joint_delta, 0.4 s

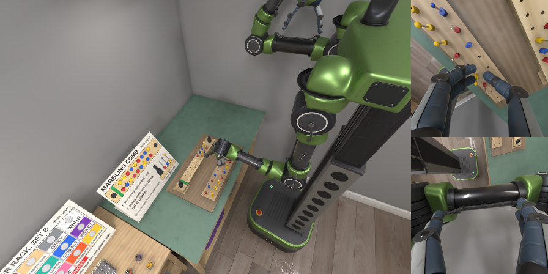R joints 0 78 130 0 112 0, 260 -219 1526, 0 0 -100, 100 0 0, 126, tips 0 -75 146, 12 74 147, -12 74 147. L joints 9 -11 115 29 -76 133, 443 229 914, 0 0 -100, 79 -61 0, 12, tips 0 15 146, 12 -14 146, -12 -14 147. Torso joints 726. Base. Camera 77 759 1898, 42 -50 -76, -83 -55 -9

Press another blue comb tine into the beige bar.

R500499499500502500500 L513444519504531483499t500500500i500500500m500500500 B500500500
